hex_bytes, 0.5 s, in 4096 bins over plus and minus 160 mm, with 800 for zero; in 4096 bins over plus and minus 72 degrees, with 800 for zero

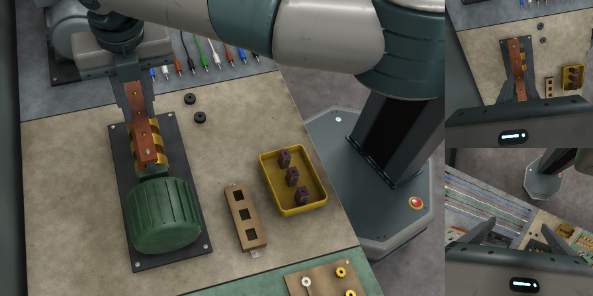R 59 364 834, 0 100 0, 52 0 -85, 128. L -129 580 435, 0 100 0, 96 0 27, 25. Camera 763, 1 85 53, 100 -2 0

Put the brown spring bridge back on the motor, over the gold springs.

8008008008008008000008028058068017FC800AB5
